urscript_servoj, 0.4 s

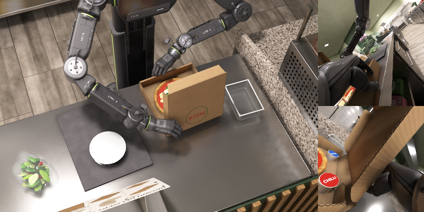R joints 66 37 -90 75 -26 20 93, 609 -56 84, 25 46 -85, 40 75 52, 12, tips 12 27 105, 18 52 106, 4 52 105, -10 52 103, -23 54 92. L joints 27 50 -89 131 -27 -24 61, 276 -20 32, 23 -47 -85, -38 76 -53, 13, tips 13 -21 105, 13 -56 106, 6 -37 62, -9 -34 55, -18 -33 50. Torso joints 833. Base. Camera 1406 -475 1736, -48 20 -85, 36 93 2
servoj([1.1528, 0.6469, -1.5751, 1.3107, -0.4521, 0.3488, 1.6235]) # right
rq_move(217) # right
set_thumb([0.012, 0.027, 0.105]) # right
set_index([0.018, 0.052, 0.106]) # right
set_middle([0.004, 0.052, 0.105]) # right
set_ring([-0.010, 0.052, 0.103]) # right
set_little([-0.023, 0.054, 0.092]) # right
servoj([0.4649, 0.8681, -1.5493, 2.2778, -0.4766, -0.4271, 1.0560]) # left
rq_move(214) # left
set_thumb([0.013, -0.021, 0.105]) # left
set_index([0.013, -0.056, 0.106]) # left
set_middle([0.006, -0.037, 0.062]) # left
set_ring([-0.009, -0.034, 0.055]) # left
set_little([-0.018, -0.033, 0.050]) # left
set_torso([0.833])
set_base([0.000, 0.000, 0.0000])

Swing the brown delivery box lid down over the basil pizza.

servoj([1.1556, 0.7489, -1.6250, 1.5212, -0.4657, 0.2309, 1.6453]) # right
rq_move(216) # right
set_thumb([0.013, 0.027, 0.105]) # right
set_index([0.017, 0.052, 0.106]) # right
set_middle([0.004, 0.051, 0.105]) # right
servoj([0.4874, 0.8645, -1.5457, 2.2624, -0.4528, -0.4180, 1.0575]) # left
rq_move(208) # left
set_thumb([0.012, -0.020, 0.105]) # left
set_index([0.011, -0.060, 0.106]) # left
set_middle([0.006, -0.037, 0.063]) # left
set_little([-0.018, -0.033, 0.049]) # left
set_base([0.000, 0.000, 0.0002])
